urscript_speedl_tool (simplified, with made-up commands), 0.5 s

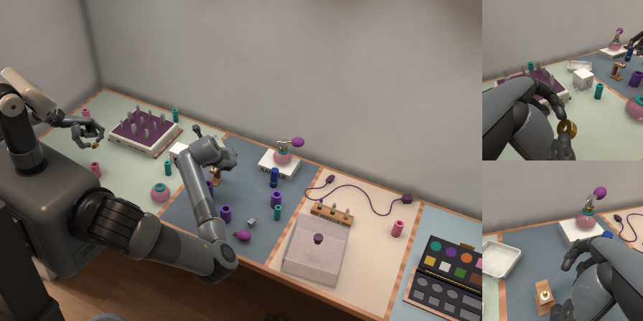R -54 1112 1169, -33 87 38, 91 17 39, 31, tips 17 14 109, 27 79 110, 6 44 75, -13 40 67. L -478 1090 1230, 44 81 -39, -66 0 -75, 10, tips 17 -27 108, 25 -62 109, 6 -45 64, -14 -43 56. Base. Camera 1230, 2 68 73, 100 -3 0

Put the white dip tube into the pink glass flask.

right: speedl(in_tool([0.001, 0.012, -0.003, -0.05, 0.03, 0.12]), a=5)
right: rq_move(172)
right: set_thumb([0.000, 0.000, 0.000])
right: set_index([0.000, 0.000, 0.000])
right: set_middle([0.000, 0.000, 0.000])
right: set_ring([0.000, 0.000, 0.000])
left: speedl(in_tool([0.000, 0.000, 0.000, 0.00, 0.00, 0.00]), a=5)
left: rq_move(255)
left: set_thumb([0.000, 0.000, 0.000])
left: set_index([0.000, 0.000, 0.000])
left: set_middle([0.000, 0.000, 0.000])
left: set_ring([0.000, 0.000, 0.000])
set_base([0.000, 0.000, 0.000])
